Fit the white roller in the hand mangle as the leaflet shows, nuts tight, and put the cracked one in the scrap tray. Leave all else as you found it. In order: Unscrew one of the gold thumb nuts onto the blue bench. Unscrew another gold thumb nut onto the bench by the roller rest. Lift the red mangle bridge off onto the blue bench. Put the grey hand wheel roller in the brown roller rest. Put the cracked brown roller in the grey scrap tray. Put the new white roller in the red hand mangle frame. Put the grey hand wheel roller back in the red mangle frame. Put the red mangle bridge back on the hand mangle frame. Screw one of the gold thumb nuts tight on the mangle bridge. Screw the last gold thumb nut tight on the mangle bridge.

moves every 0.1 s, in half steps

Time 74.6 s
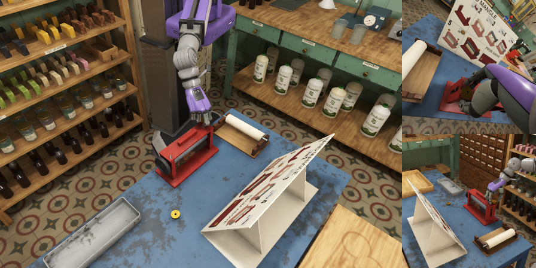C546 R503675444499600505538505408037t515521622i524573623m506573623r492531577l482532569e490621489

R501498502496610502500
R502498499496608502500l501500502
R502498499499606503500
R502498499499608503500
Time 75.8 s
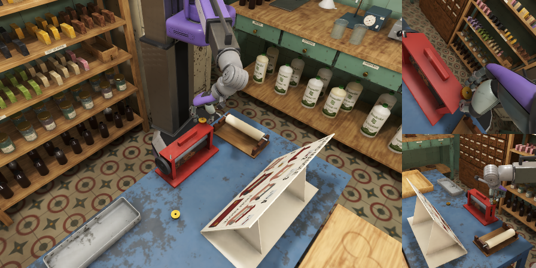C546 R503675444503600497413504549036t515522622i524573623m506573623r491531579l482532571e524621462

R500496500503582501500
R500496500503536501500
hold
R501500502502500499500
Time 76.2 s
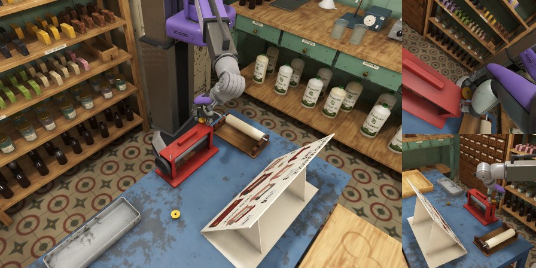C546 R503675444502600497428503570036t515522622i524573623m506573623r491531579l482532571e521622453

Rt500501500i500498500
Rt500504500i500494500m500496500
Rt500505500i500493500
R501498502t500505500i500493500m500495500
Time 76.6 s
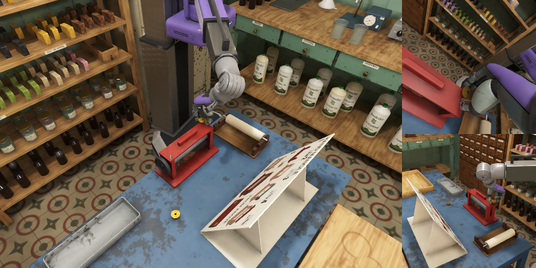C546 R503675444502600498428503570028t515526622i524568623m506570623r491531579l482532571e521622453

Rt500504500i500493499m500495500
R501498502500498500500t500501500m500495500
Rt500499500i500498500m500495500
R501498502500496500500t500504499i499497500m500499500
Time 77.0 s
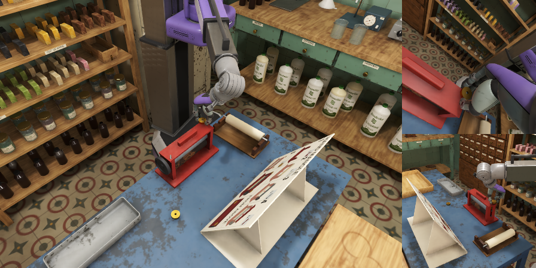C546 R503675444502600498428503569025t515525622i524566623m506566623r491531579l482532571e521622453

R500498500500492500500t501515496i498492499m500495498r501499496l501500498
R500500500500482500500t502522492i498488497m500492496l502499496
R501500502500472500500t501520493r500499496
R501498502500444500500t501520493i498488497m500491496r500499496l502499496
